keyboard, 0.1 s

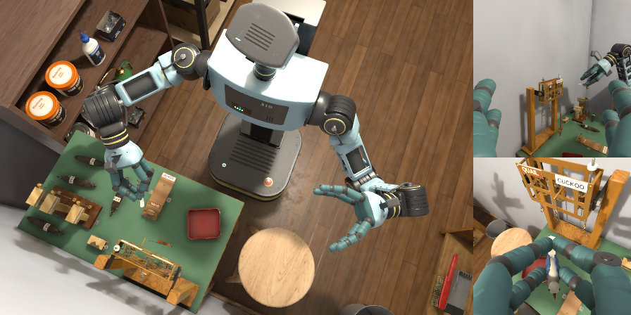R -246 865 167, 23 66 -71, -97 15 -17, 0, tips 19 -6 130, 19 7 131, -19 14 131, -19 -13 131. L 211 801 94, -96 -18 -20, -21 0 98, 112, tips 19 66 131, 19 -66 131, -19 -66 131, -19 66 131. Base. Camera 1237, 0 96 28, 100 0 0

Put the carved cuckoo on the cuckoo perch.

R> d2 r17 s9 k1 e7 j2
